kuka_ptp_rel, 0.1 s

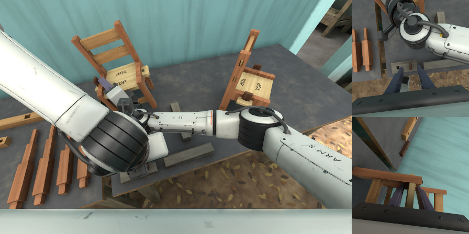R joints 61 -6 -96 70 -29 -39 -4, 572 268 136, 74 66 -13, -5 25 97, 39. L joints 114 17 -117 140 -100 71 142, 288 94 105, 24 8 -97, 33 -94 1, 46. Torso joints 386. Base. Head 0 54. Camera 144 0 525, 58 0 -81, 0 -100 0

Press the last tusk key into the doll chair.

R: GRIP(29.4)
L: PTP_REL {A1 -0.55, A2 -0.57, A3 -1.64, A4 -0.27, A5 -1.75, A6 -0.89, A7 0.74}
L: GRIP(28.2)
